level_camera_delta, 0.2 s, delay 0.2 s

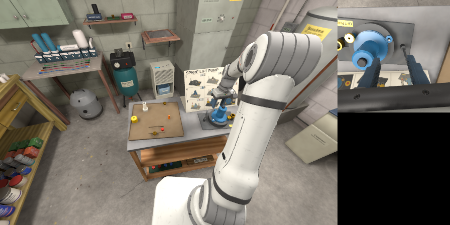R 304 532 547, -1 100 0, -97 -1 -25, 46. Base. Camera 730, 0 74 67, 100 0 0

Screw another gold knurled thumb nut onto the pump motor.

R415506547500466500500 B500500500
